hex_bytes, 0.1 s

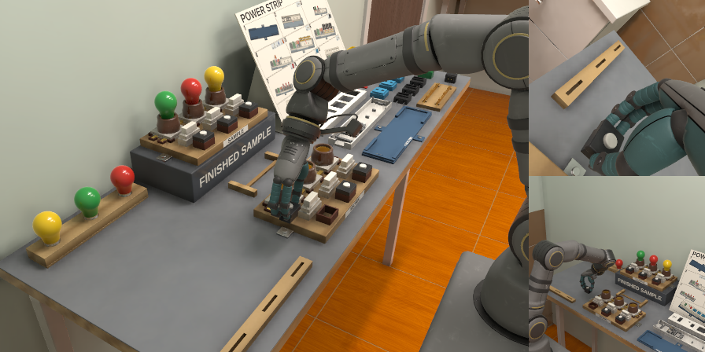R 42 504 682, -1 100 0, -52 0 -86, 29, tips 13 19 105, 20 60 105, 5 60 105. Base. Camera 578, 0 54 84, 100 0 0

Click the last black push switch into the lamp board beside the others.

86E7567DC800800800D3D800800800800800800800800800800800800
